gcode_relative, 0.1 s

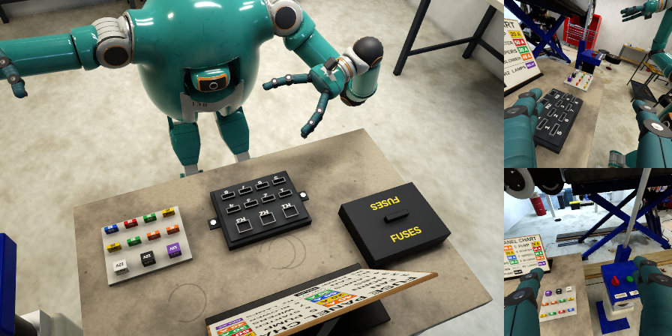R 415 -450 417, 89 -10 -44, -12 -99 -2, 126, tips 0 -75 146, 12 74 147, -12 74 147. L 413 116 228, 21 -93 -30, -94 -28 20, 126, tips 0 75 145, 12 -74 147, -12 -74 147. Base. Camera 982 -174 814, -58 21 -79, 32 95 1

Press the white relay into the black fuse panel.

M100 (base) 6.3 -10.2 0.4
